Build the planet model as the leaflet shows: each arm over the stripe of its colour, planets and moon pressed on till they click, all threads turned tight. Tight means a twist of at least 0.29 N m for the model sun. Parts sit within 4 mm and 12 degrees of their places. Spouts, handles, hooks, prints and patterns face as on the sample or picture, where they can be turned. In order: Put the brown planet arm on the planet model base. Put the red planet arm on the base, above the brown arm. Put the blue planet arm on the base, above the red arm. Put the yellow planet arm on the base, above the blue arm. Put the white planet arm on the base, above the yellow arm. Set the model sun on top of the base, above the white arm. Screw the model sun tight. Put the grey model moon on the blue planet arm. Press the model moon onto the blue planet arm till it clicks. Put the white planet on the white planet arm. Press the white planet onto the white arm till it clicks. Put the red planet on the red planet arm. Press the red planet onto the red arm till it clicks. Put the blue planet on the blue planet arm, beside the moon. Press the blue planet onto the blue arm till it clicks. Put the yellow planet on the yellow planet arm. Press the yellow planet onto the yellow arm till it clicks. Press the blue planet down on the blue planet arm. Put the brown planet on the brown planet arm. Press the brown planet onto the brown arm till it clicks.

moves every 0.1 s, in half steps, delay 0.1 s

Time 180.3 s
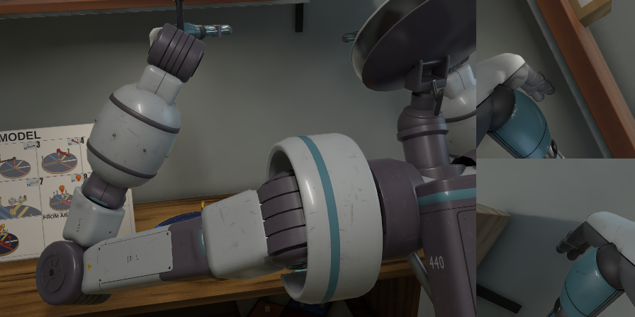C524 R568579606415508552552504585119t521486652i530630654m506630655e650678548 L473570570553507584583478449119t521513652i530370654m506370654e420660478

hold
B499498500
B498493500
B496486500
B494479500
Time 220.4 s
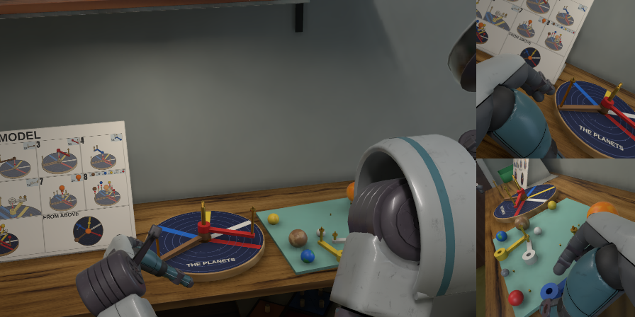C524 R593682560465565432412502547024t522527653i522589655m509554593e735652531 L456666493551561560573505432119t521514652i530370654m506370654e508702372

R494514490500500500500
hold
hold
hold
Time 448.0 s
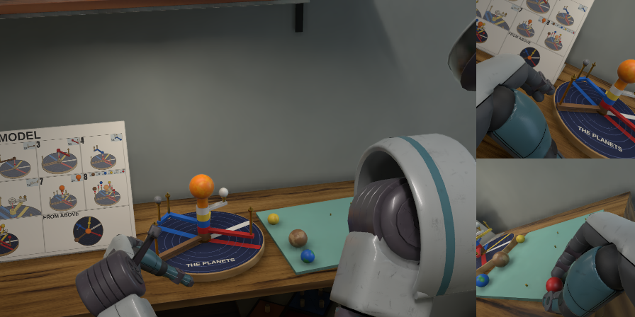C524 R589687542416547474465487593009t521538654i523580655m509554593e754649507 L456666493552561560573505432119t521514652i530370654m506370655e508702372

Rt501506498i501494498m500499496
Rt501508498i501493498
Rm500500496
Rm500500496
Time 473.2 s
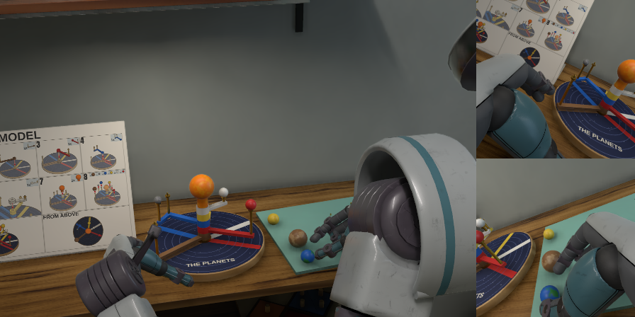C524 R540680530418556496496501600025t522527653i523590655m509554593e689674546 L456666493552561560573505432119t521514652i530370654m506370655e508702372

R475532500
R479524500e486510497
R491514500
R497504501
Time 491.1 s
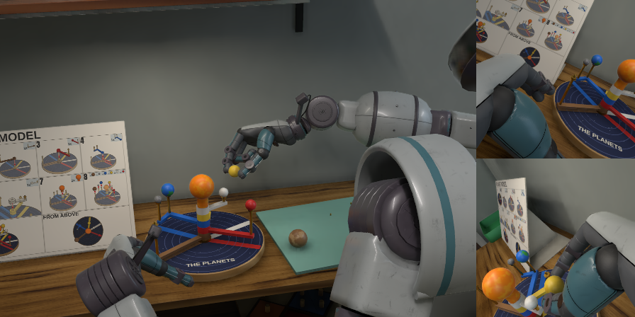C524 R493653573450556435422502562012t522535653i523580654m509555584e651632570 L456666493552561560573505432119t521514652i530370654m506370655e508702372

R429528493t501507499i501493499m500500497e431512489
R461526497t501508498i501492498m500500497e464512491
Rt501509498i501491498m500501497e490504497
Rt501507498i501493498
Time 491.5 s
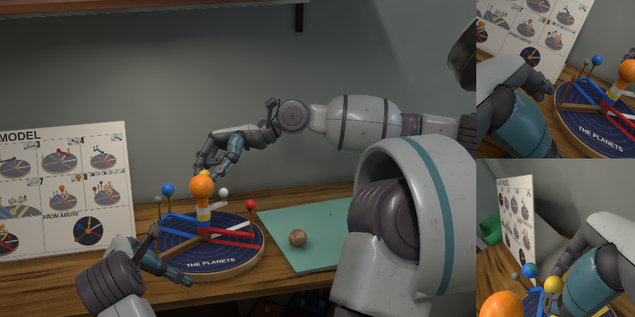C524 R475655570450556434422502562011t522536653i523579655m509555581e635633568 L456666493552561560573505432119t521514652i530370654m506370655e508702372

Rt501504499i500496499
R500502500t501503499m500499502
R500510500m500499503
R501518498i500497499m500499503
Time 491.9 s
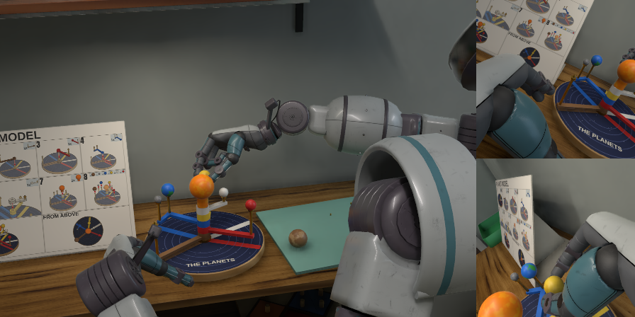C524 R475655571449556435422502563012t522535653i523579655m509556580e636633568 L456666493552561560573505432119t521514652i530370654m506370655e508702372

R503518499m500500502
R500512500
hold
hold
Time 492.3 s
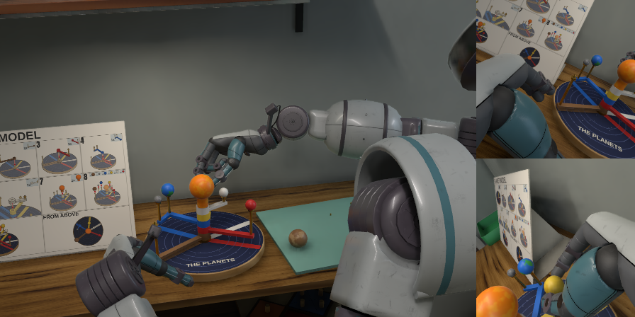C524 R475658571449556435422502563012t523535653i523580654m509555583e636635567 L456666493552561560573505432119t521514652i530370654m506370655e508702372

hold
R502500501
hold
hold
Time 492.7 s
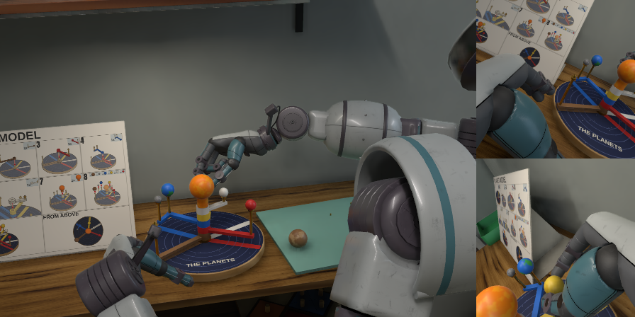C524 R475658571449556435422502563012t523535653i523580654m509555583e636635567 L456666493552561560573505432119t521514652i530370654m506370655e508702372

R502500501
hold
hold
hold
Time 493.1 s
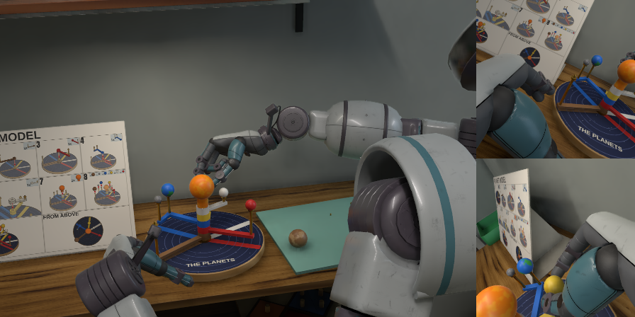C524 R476658571449556435422502563012t523535653i523580654m509555583e636635567 L456666493552561560573505432119t521514652i530370654m506370655e508702372

R500504500
R498508499
hold
hold
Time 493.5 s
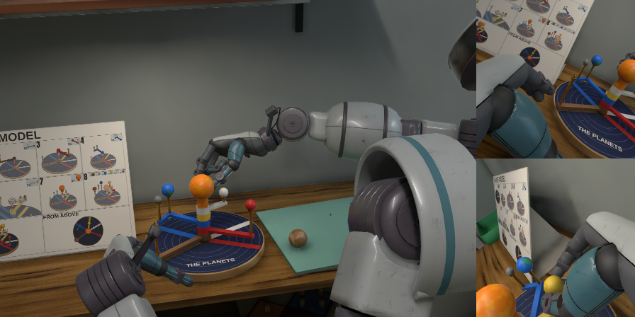C524 R475659571449556435422502563012t523535653i523580654m509555583e636635567 L456666493552561560573505432119t521514652i530370654m506370655e508702372

hold
hold
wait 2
R498500499
hold
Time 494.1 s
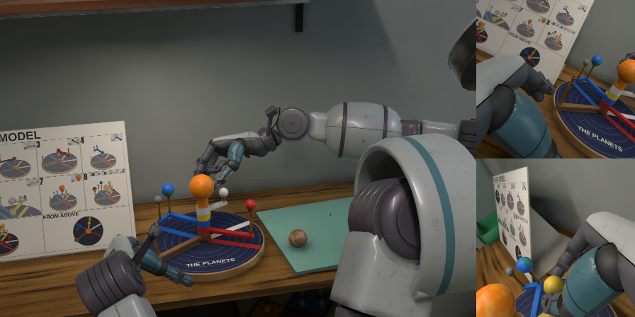C524 R475659571449556435422502563012t523535653i523580654m509555583e636636567 L456666493552561560573505432119t521514652i530370654m506370655e508702372

hold
hold
R500502500t500502500i500498500
Rt501500500i500499500
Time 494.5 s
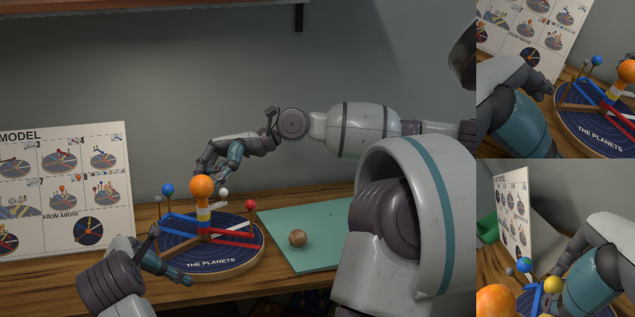C524 R475659571449556435422502563012t523535653i523580654m509555583e636636567 L456666493552561560573505432119t521514652i530370654m506370655e508702372

Rt500499500i500501500
R500502500
Rt500499500i500501500
R500498500t500499500i500502500
R500480500t499495500i499505500e500484504
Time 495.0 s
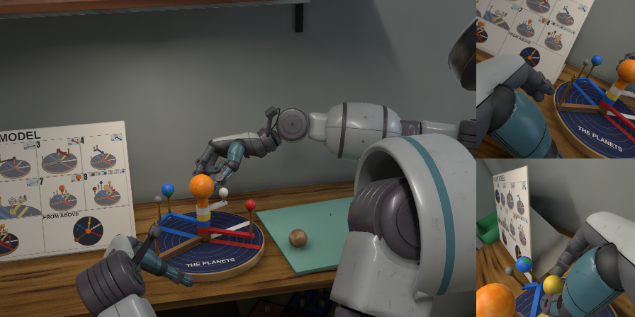C524 R475660571449556435422502563014t523533653i523581655m509555583e636636567 L456666493552561560573505432119t521514652i530370654m506370655e508702372

R500464500i499506500m500500503e503474506
R501470498m500501505e502480505
Rt499498500m500502505e502494501
Rm500500503
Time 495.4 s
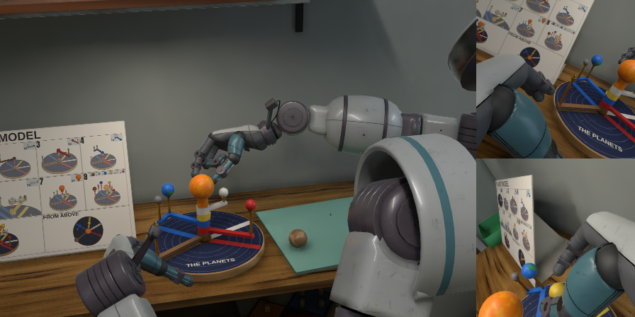C524 R475654570449556435422502563022t522529653i522587655m509555586e636632568 L456666493552561560573505432119t521514652i530370654m506370655e508702372

Rm500500503
Rt499502500i500498500m500498505
R500500500t500506500i501495500m500499504
Rt500509500i501492500
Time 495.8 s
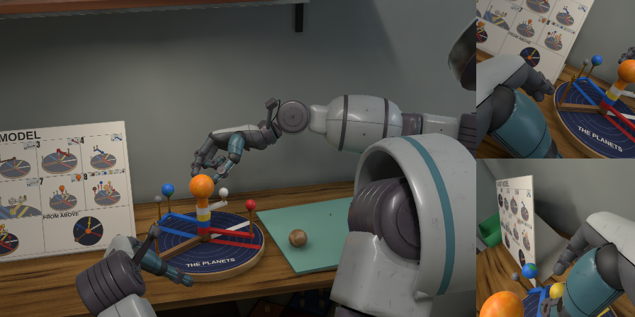C524 R475654570449556435422502563023t522528653i522587655m509555591e636632568 L456666493552561560573505432119t521514652i530370654m506370655e508702372

Rt500510500i501490500
Rt500503499i500496499
Rt501514496i502486496m500500497
Rt499500500i500498500m499500500
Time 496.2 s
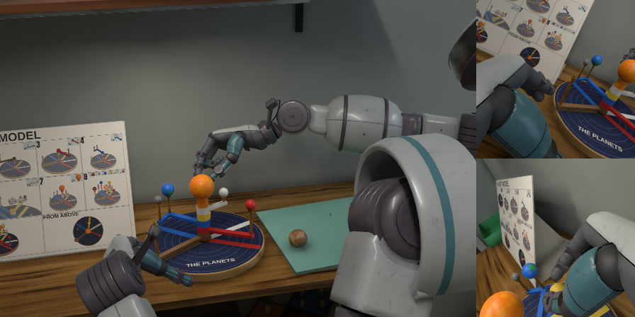C524 R475654570449556435422502563007t522538653i523578655m509554593e636632568 L456666493552561560573505432119t521514652i530370654m506370655e508702372

Rt500499502m500500501
Rt500499501i500501501m500500501
Rt502517495i503484495m500500497
Rt500503499i500499500m499500500
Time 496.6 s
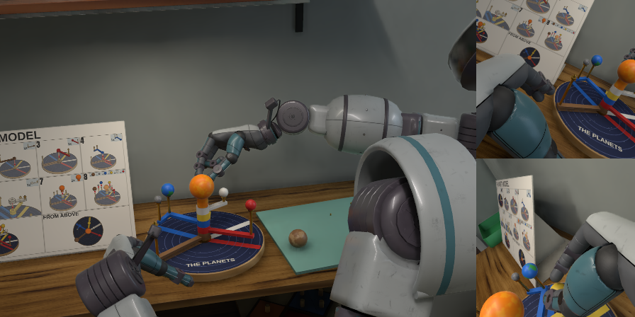C524 R475654570449556435422502563003t522541653i524574654m509554593e636632568 L456666493552561560573505432119t521514652i530370654m506370655e508702372

R499502502t499495502i499506502m500500501
R499506502
R499510502t499495501i499504501
R499514502
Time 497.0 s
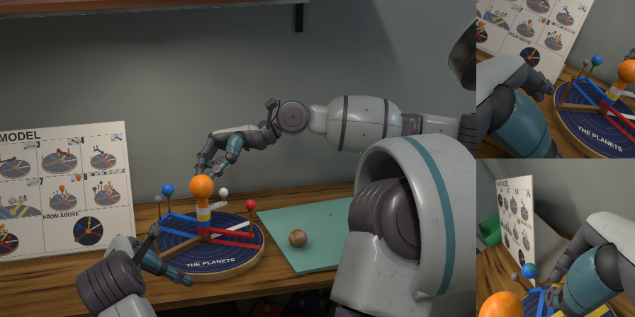C524 R475655571449556435422502563002t522542653i524574655m508554593e636633568 L456666493552561560573505432119t521514652i530370654m506370655e508702372

R500514500t499499500
R500514500
hold
Rt498503500
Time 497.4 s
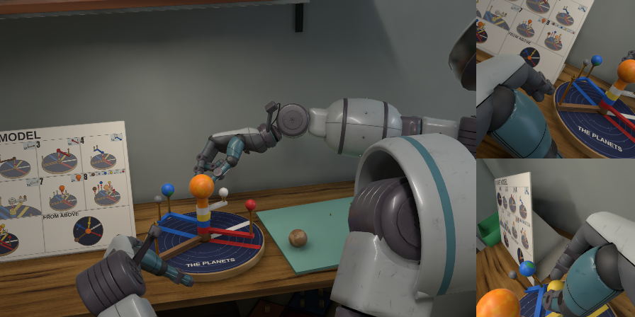C524 R475657571449556435422502563008t522537654i523577655m508554593e636634568 L456666493552561560573505432119t521514652i530370654m506370655e508702372

Rt498504499i500497499
Rt498505499i501496500
R498506499t498506498i501496499
R498510499t498507498i501495499
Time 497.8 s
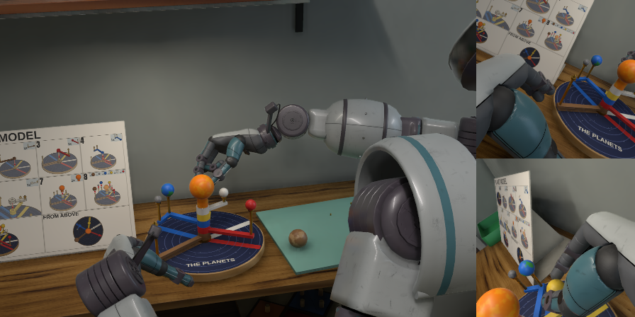C524 R475657571449556435422502563009t522537654i523578656m508554593e636634567 L456666493552561560573505432119t521514652i530370654m506370655e508702372

R500514500t497507498
R499514502t497508498i500494498
hold
Rt496509498
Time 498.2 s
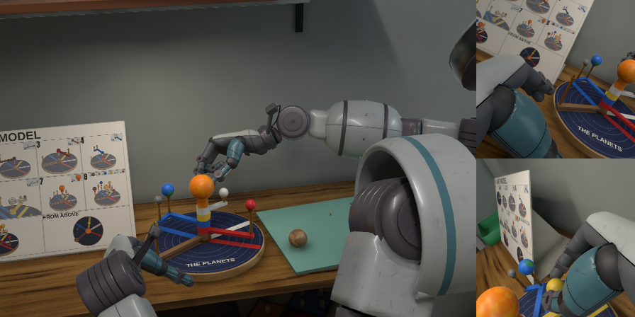C524 R475658570449556435422501563008t523538654i524578655m508554593e636635567 L456666493552561560573505432119t521514652i530370654m506370655e508702372

R499512502500500500500t498507498
Rt499511497i502489497m500500497
Rt500517495i503484495m500499496
R497516501t499520494i503481494m500500496
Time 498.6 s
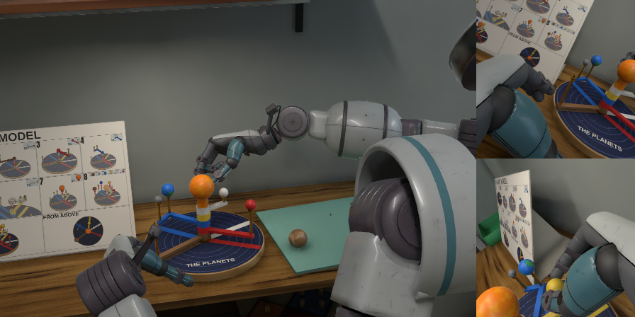C524 R475658570449556435422501562008t524537654i524577655m508555592e636636567 L456666493552561560573505432119t521514652i530370654m506370655e508702372

R498520499t498521494i502480494m500500496
Rt498522493i503480493m500500496
Rm500500496
Rt498520494i502481494m500500496
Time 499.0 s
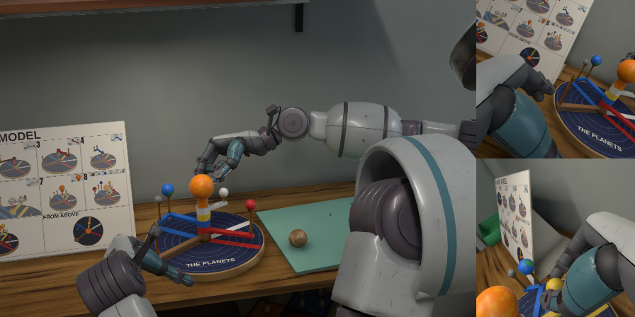C524 R475658570448555435422501562007t525538654i524577655m509554586e636636567 L456666493552561560573505432119t521514652i530370654m506370655e508702372

Rm500500496
R497518501i502481494m500500496
R499522502t498519494i503482494m500501497
R501524503m500501498e502502501
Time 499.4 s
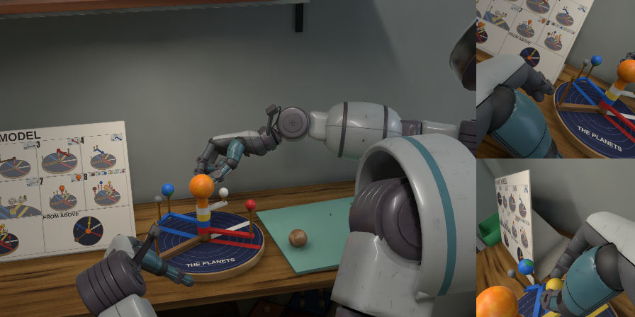C524 R475658570448555435422501562007t526538654i524577655m509554581e636636567 L456666493552561560573505432119t521514652i530370654m506370655e508702372

R499524502t497518495i502483495
R499524502
hold
hold
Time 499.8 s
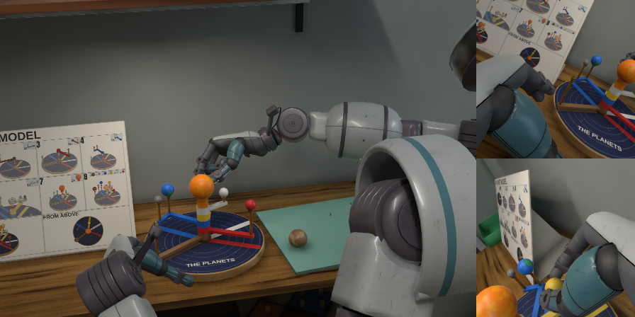C524 R475658571448555435422501562008t527538654i524577655m509555579e636636567 L456666493552561560573505432119t521514652i530370654m506370655e508702372

R499510502t498509498i501491498
R499498502t499500500i500499500
R499498502i500501500
Rt500500499
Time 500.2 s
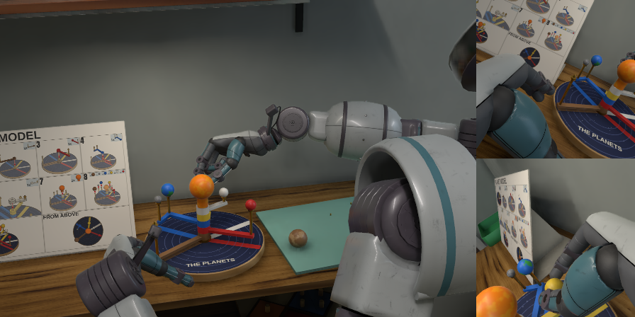C524 R475658571449556435422501562010t527536654i524577655m509555579e636635567 L456666493552561560573505432119t521514652i530370654m506370655e508702372

Rt500501500
R500494500t500501500
R498466499504498497500t500501500
R492436498507498495500e488442509
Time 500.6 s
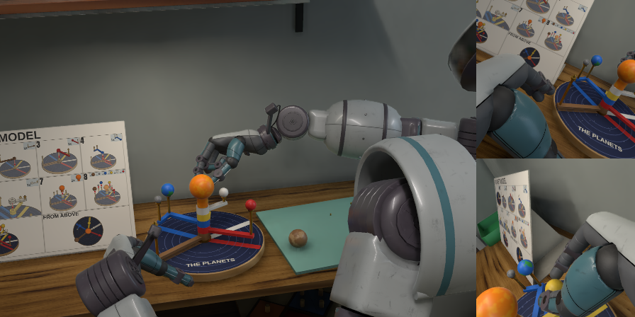C524 R475657571449556435422502562011t527536654i524578655m509555579e636635568 L456666493552561560573505432119t521514652i530370654m506370655e508702372

R465422492512498491500t498501500m500499505e458418506
R439432487516496488500t496501500i499500500m500500507e431414496
R421484482519496486500m500500507
R423538483519496486500t497501499m500501505
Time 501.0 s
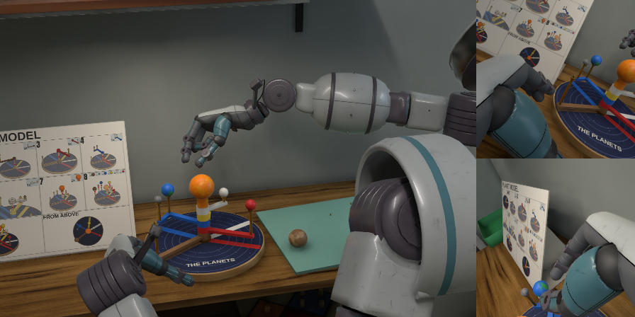C524 R469644570454564438421501561010t525537654i524578655m509555584e627620568 L456666493552561560573505432119t521514652i530370654m506370655e508702372

R444572485516498488500m500500503
R469574490512500491500m500500503e460506485
R490548492507500495500t499500500m500500503
R499516497
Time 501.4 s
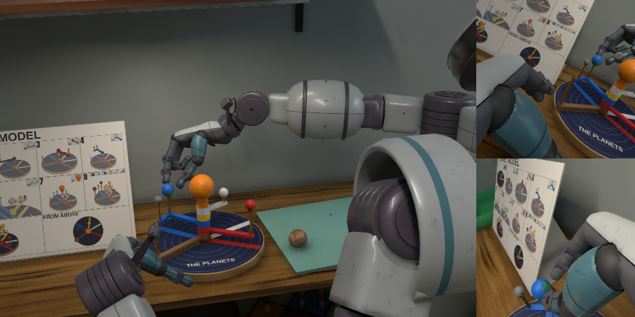C524 R457657567462575446419502559009t522538653i523578655m509555590e613618564 L456666493552561560573505432119t521514652i530370654m506370655e508702372

Rm500500502
hold
R498502499m500499502
R497500494
R496500491
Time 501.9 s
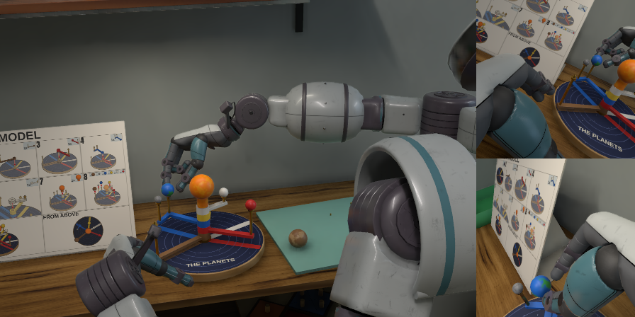C524 R457658567462575446419502559009t522538653i523578655m509555592e612618564 L456666493552561560573505432119t521514652i530370654m506370655e508702372

R496500491
R496500491
hold
hold
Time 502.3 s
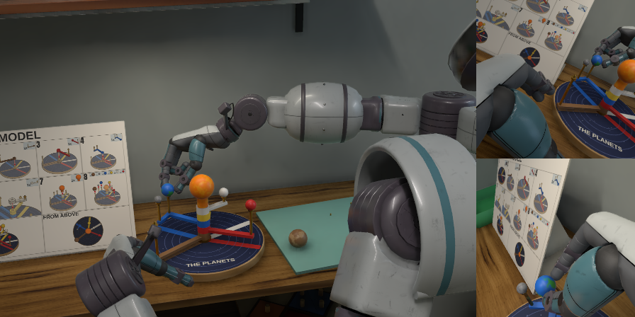C524 R456658565462575446419502559008t521538653i523578655m509554593e612618563 L456666493552561560573505432119t521514652i530370654m506370655e508702372

Ri500499499
hold
Rt500501500
R497500496
R497500494
hold
Ri500498500
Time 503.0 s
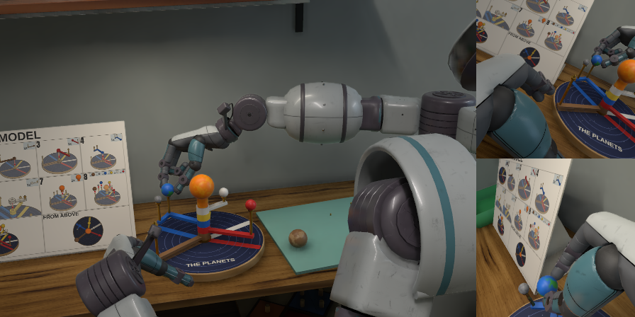C524 R455658564462575446419502559009t521537653i523579655m509554593e611618563 L456666493552561560573505432119t521514652i530370654m506370655e508702372

hold
Rt501501500
hold
R498502495i500497500
R497502494t502502499
Ri501496499
hold
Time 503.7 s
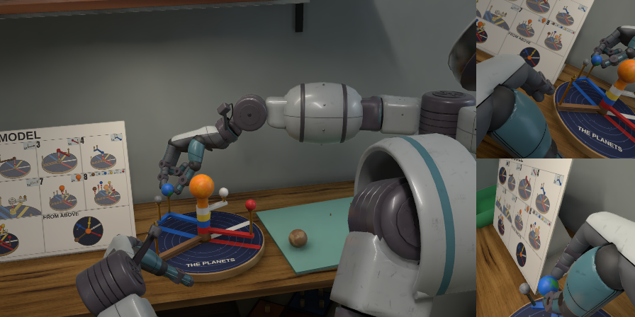C524 R455658564462575446419502559009t521537653i523580656m509554593e611618563 L456666493552561560573505432119t521514652i530370654m506370655e508702372

Rt502503500
hold
R498500495i500495499
R497500494
R496500491t503503500
hold
Ri501494498
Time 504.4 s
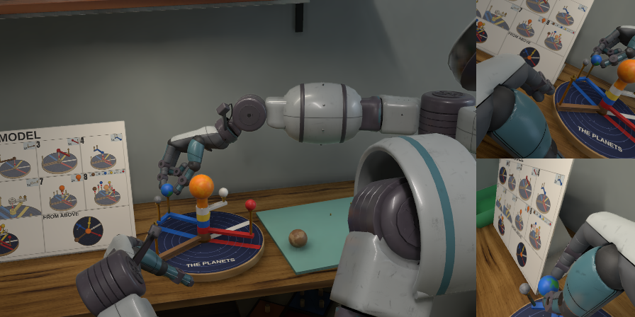C524 R455658564462575446419502559009t521537653i523580655m509554593e611618563 L456666493552561560573505432119t521514652i530370654m506370655e508702372

Rt503504499
hold
R499500497t503502499i501495498
R502494501t503498499i500499498
R505486507t502493500i499504499
R512466511500502500500t502488500i499509500
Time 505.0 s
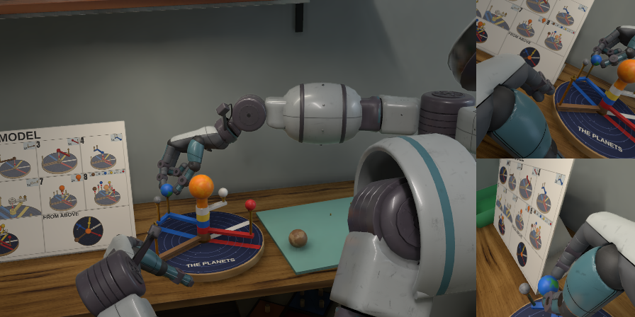C524 R455658564462575446419502559010t522537653i523579654m509554593e611618563 L456666493552561560573505432119t521514652i530370654m506370655e508702372

R522448510499508502500t499487500i498513501e529464514
R545436502497514505500t498490500i498512501e557444525
R573434492497516505500e588436530
R595444486496518507500i500503500e609444530
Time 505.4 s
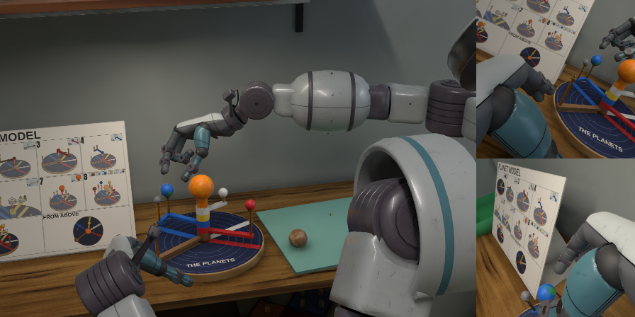C524 R458649565459575447422501562028t523524653i522590654m509554593e618611566 L456666493552561560573505432119t521514652i530370654m506370655e508702372

R605462480494518506500e619456524
R610484478494518506500e620476518
R610494478494518506500e621494512
R611506477494518506500e615520506
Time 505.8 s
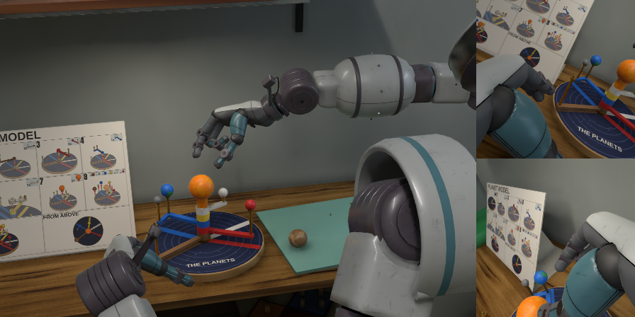C524 R481638562447571453433499574034t522521653i522595655m509554593e643601572 L456666493552560561573505432119t521514652i530370654m506370655e508702372

R611514477494516506500e612536500
R608526477493516505500e610552495
R606534478493518505500e607560488
R602546476495518504500
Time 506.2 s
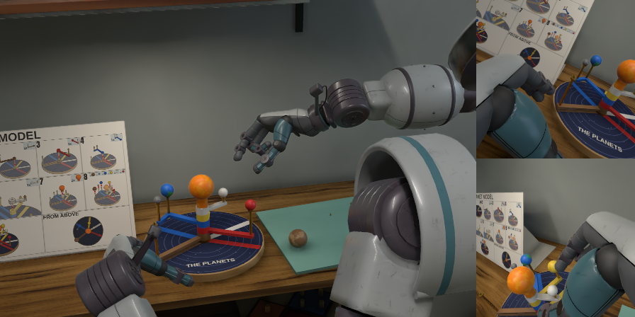C524 R501640557438566458442498582034t522521653i522595654m509554593e668608572 L456666493552560561573505432119t521514652i530370654m506370655e508702372

R597554478495518504500
R589568480495518504500e588588469
R580578483494518506500e580592462
R568590485494518506500e568600455
